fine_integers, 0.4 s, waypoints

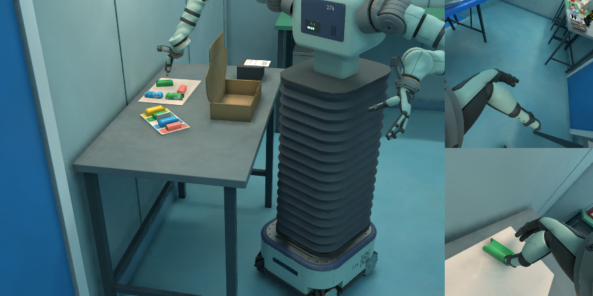R 235 -718 71, 23 -18 -96, -61 -79 0, 43, tips 13 11 105, 18 67 105, 3 67 105. L 358 423 237, 59 -52 -61, -31 -85 42, 81, tips 13 10 103, 18 -89 104, 3 -89 105. Base. Camera 1573 1087 876, -60 -65 -47, -73 69 -2
23478,-71847,7111,28508,-9792,4216,4350,1251,1105,10465,1801,6718,10546,300,6711,10526,35772,42268,23700,24186,-1912,9495,8060,1267,1026,10333,1784,-8897,10429,341,-8945,10527,0,0,0

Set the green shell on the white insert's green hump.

24700,-72571,2622,28499,-9818,4220,3877,1252,1505,10465,1801,6418,10546,300,6411,10526,35792,42246,23703,24180,-1903,9482,8060,1267,1024,10334,1784,-8896,10429,341,-8945,10527,-14,-12,2
